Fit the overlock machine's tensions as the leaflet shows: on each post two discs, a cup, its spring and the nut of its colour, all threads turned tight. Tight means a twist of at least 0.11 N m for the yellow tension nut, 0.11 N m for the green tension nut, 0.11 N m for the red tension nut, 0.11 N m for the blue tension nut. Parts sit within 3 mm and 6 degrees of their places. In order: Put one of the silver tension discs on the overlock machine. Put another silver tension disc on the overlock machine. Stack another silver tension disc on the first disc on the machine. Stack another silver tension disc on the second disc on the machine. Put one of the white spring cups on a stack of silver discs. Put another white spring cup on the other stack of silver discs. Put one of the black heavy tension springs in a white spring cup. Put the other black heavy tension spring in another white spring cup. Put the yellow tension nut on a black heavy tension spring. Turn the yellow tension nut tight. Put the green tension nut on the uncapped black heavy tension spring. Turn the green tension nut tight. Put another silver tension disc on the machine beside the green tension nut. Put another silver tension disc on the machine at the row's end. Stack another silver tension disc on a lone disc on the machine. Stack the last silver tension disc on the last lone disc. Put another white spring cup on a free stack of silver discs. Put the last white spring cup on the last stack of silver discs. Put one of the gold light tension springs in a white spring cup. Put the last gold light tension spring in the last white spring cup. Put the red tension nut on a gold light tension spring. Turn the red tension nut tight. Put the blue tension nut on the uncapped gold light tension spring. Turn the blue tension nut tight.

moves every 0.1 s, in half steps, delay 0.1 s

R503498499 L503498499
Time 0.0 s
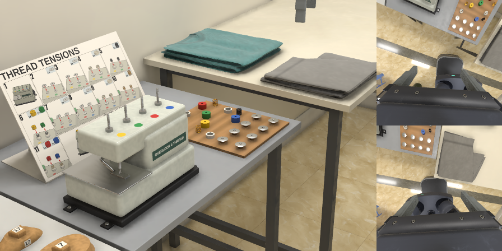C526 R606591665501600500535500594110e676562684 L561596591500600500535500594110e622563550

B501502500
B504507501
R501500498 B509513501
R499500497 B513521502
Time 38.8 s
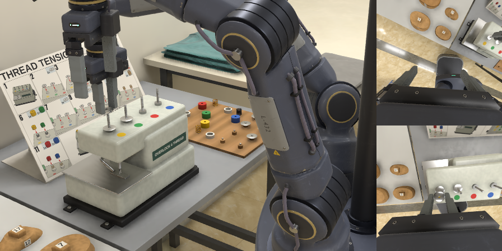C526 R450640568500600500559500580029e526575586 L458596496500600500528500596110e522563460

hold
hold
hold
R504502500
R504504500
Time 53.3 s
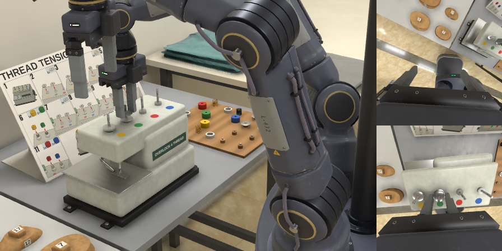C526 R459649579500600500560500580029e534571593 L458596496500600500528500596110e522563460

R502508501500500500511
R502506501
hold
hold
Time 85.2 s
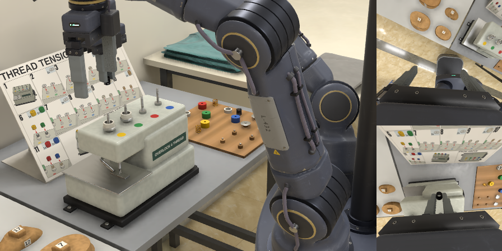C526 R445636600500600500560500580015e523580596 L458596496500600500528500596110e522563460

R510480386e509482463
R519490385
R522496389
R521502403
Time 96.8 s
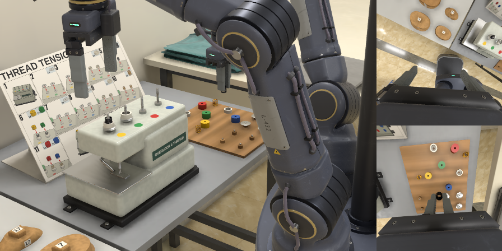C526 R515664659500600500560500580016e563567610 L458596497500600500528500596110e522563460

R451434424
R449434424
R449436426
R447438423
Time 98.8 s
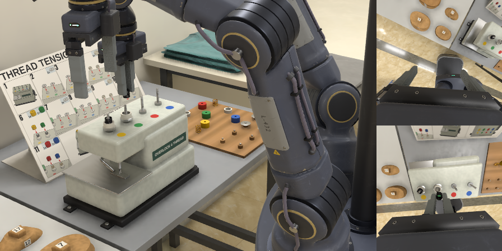C526 R459636580500600500560499580016e536569589 L458596496500600500528500596110e522563460

R501506498
R503502499
hold
hold
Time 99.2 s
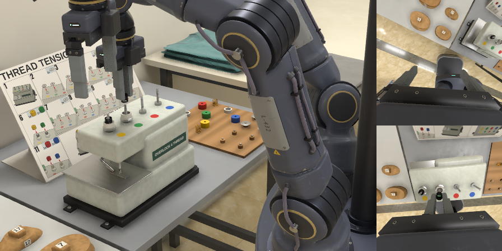C526 R459637579500600500560500580016e536569589 L458596496500600500528500596110e522563460

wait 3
R503500503
hold
hold
R502498501
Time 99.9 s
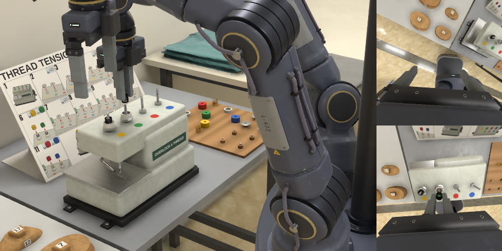C526 R459638579500600500560500580016e536569589 L458596496500600500528500596110e522563460

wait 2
R502500501
R502504501
R502508501
R502510501
R504510501
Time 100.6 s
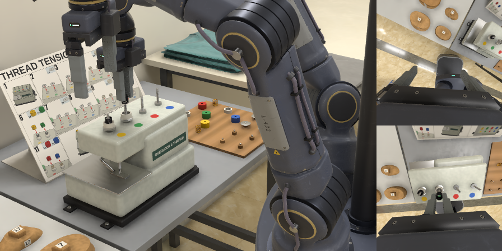C526 R459639579500600500560500580016e536569589 L458596496500600500528500596110e522563460

R504510500
R503508499
R502510501
R502510501
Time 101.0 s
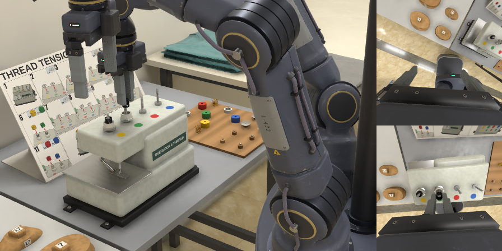C526 R459641579500600500560500580016e536569589 L458596496500600500528500596110e522563460

R502510501
R502510501
R502510501
R502510501
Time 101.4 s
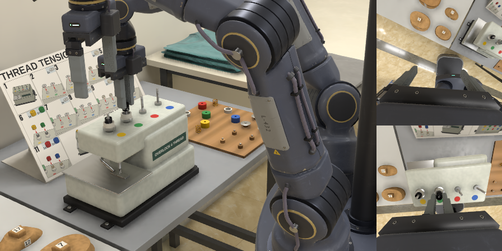C526 R459644580500600500560500580016e535569589 L458596496500600500528500596110e522563460

R503508499
R503506499
hold
R502500501
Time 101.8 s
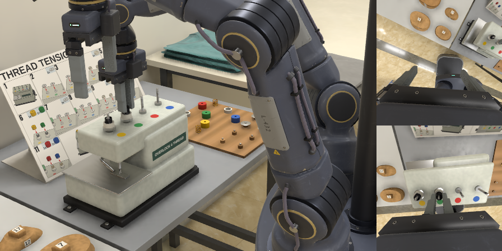C526 R459645579500600500560500580016e535570589 L458596496500600500528500596110e522563460

R502502501
R502504501
R502506501500500500511
hold
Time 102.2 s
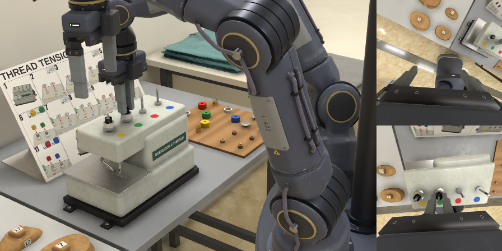C526 R459646579500600500560500580016e535570589 L458596496500600500528500596110e522563460

hold
hold
hold
hold
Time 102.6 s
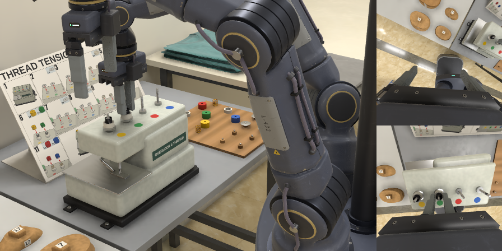C526 R459647580500600500560500580027e535570589 L458596496500600500528500596110e522563460

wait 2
R503486499
R504472501
R506454513
R510444529499500502510
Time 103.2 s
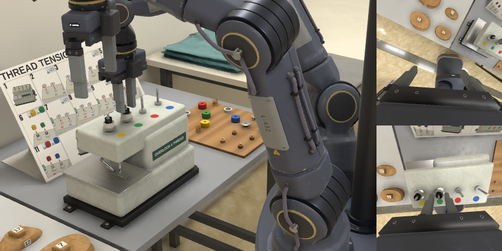C526 R459642580500600500560500580027e536569590 L458596496500600500528500596110e522563460

R519458563500504500500
R530482592500510500500
R536498609500516500500
R536502605500518500500
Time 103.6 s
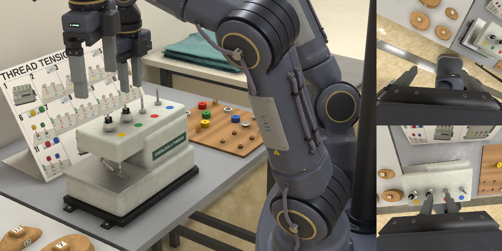C526 R463636594500600500563500577037e543567595 L458596496500600500528500596110e522563460

R538504606500520500500
R540510606500520500500
R542518601500518500500
R543526597502518501500
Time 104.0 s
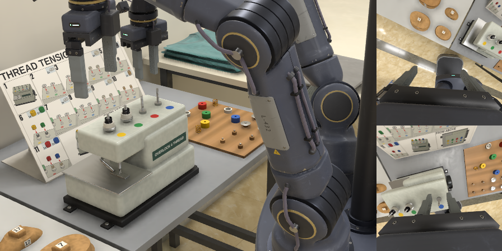C526 R472639619500600499575501567037e548567601 L458596497500600500528500596110e522563460

R549536593503520499500
R550544589500520500500
R551554581500518500500
R553562577500520500500
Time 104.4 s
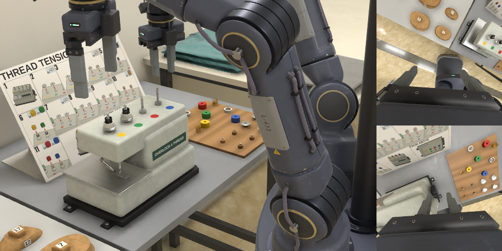C526 R481647636500600500582500557037e551568606 L458596497500600500528500596110e522563460

R552568566500520500500
R552572560502520501500
R556578557502520501500
R555578554500518500500
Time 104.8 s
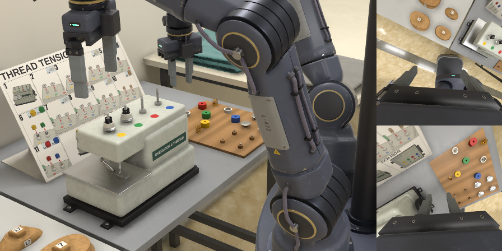C526 R492662650500600500590500544037e551570610 L458596497500600500528500596110e522563460

R555578554500518500500
R553580552500518500500
R540578541502516501500
R528574528502514501500
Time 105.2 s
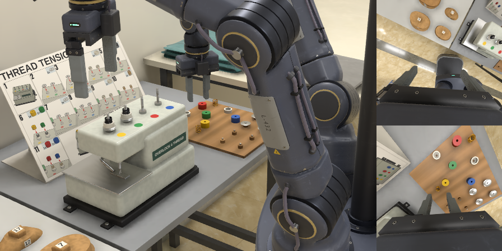C526 R503679661500600499595500532037e548575617 L458595497500600500528500596110e522563460

R515552512
R508530503
R501512498500500500500
R501506498
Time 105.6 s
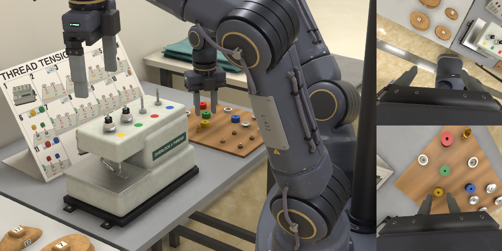C526 R506689664500600500596500528037e545579620 L458595497500600500528500596110e522563460

R500502500
R501500498
R501498498
hold
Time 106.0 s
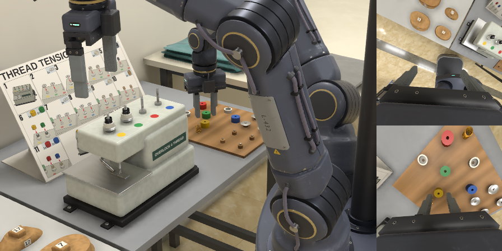C526 R505690664500600500596500528037e545579620 L458596497500600500528500596110e522563460

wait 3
R501498498
hold
hold
R501504498
R499514497
R499526497
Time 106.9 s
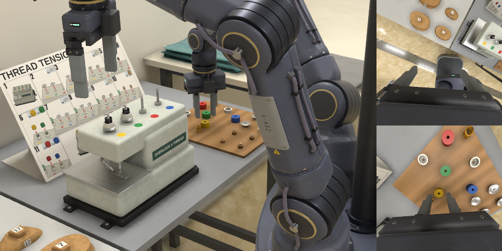C526 R505692663500600500596500528037e544579620 L458595497500600500528500596110e522563460

R501532498
R503528499
R501520498
hold
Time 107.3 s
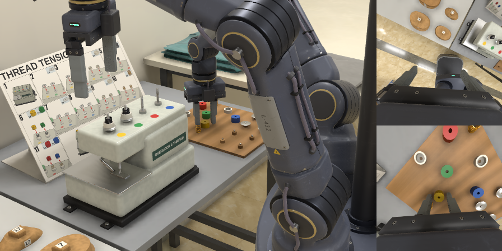C526 R505697663500600500596500528037e542582622 L458596497500600500528500596110e522563460

hold
R503498499
R503498499500500500481
hold
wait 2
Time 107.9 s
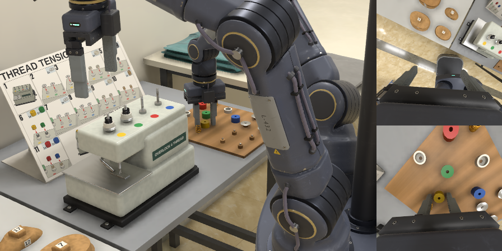C526 R505697663500600500596500528036e542582622 L458596497500600500528500596110e522563460

hold
hold
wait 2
R501488498
R501472498
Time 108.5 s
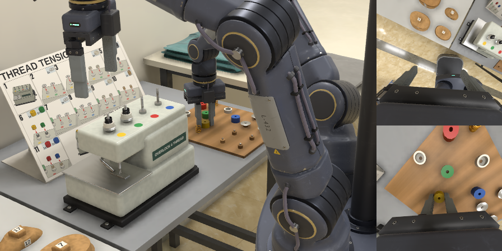C526 R505697663500600500596500528026e542582622 L458596497500600500528500596110e522563460

R496446492
R492426482
R480414461500492500500
R470416442500482500500
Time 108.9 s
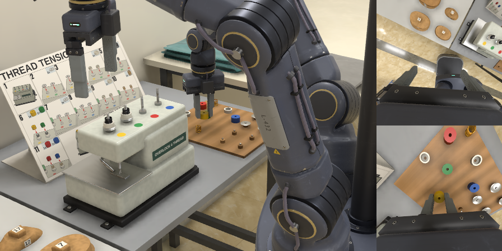C526 R504685661500600500596500528026e547575616 L458595497500600500528500596110e522563460

R462416430500474500500
R461420428500470500500
R461418428500466500500
R463418429500466500500
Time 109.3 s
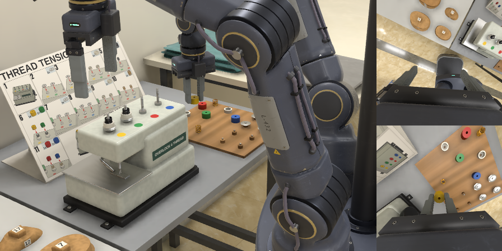C526 R496668647500600500589500546026e553569608 L458596497500600500528500596110e522563460

R461418428500466500500
R461420428500466500500
R461422428498466499500
R459424425498466499500
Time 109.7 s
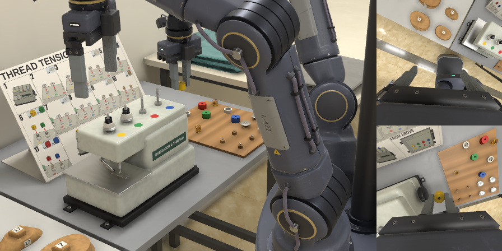C526 R487651632500600500575500567026e556566604 L458596497500600500528500596110e522563460

R456430422500466500500
R456438418500466500500
R452448412500466500500
R449456407500466500500
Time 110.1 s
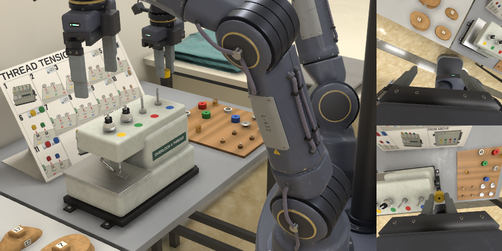C526 R476636613500600500553500585026e553565601 L458596497500600500528500596110e522563460

R448470404500468500500
R447480401500466500500
R447492401500466500500
R446500403500466500500
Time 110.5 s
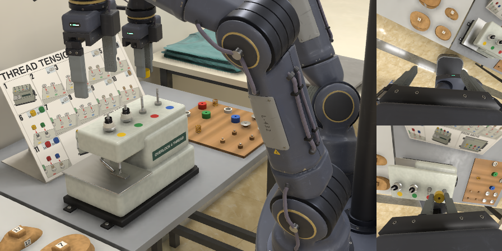C526 R465632593500600501531499595026e543567595 L458596497500600500528500596110e522563460

R447510401499466502500
R446516403499468502500
R455518415499472502500
R463520433500478500500
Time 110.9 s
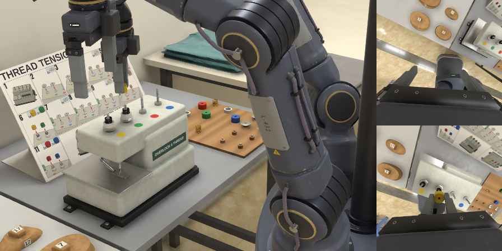C526 R454634575500600501511499599026e531572588 L458596496500600500528500596110e522563460

R479520458
R492520482497496501500
R500512496
R502506501500500500500
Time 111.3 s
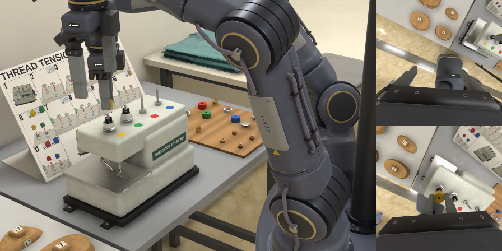C526 R450638568500600500503500600026e527574585 L458596496500600500528500596110e522563460

hold
hold
R502498501
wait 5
R504500501
hold
